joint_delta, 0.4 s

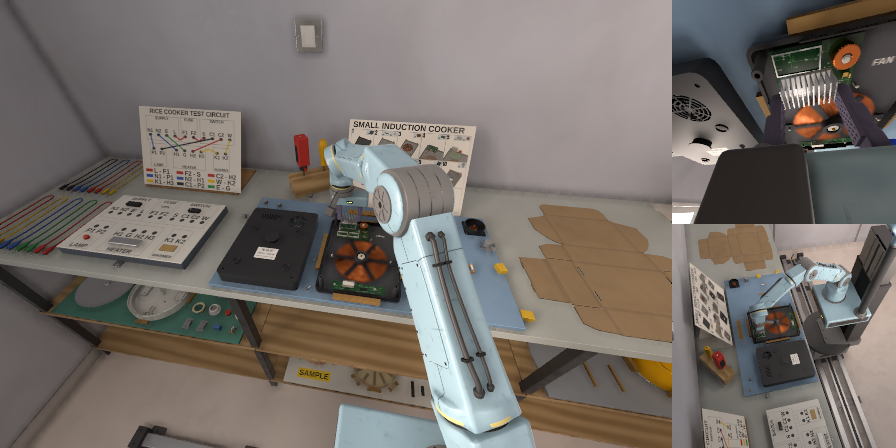R joints -24 47 3 65 -26 81 3, 633 278 81, -1 -1 -100, 3 -100 1, 49. Torso joints 403. Base. Camera 22 198 597, 74 12 -67, 16 -99 0

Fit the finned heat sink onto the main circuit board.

R495526496478505489518490
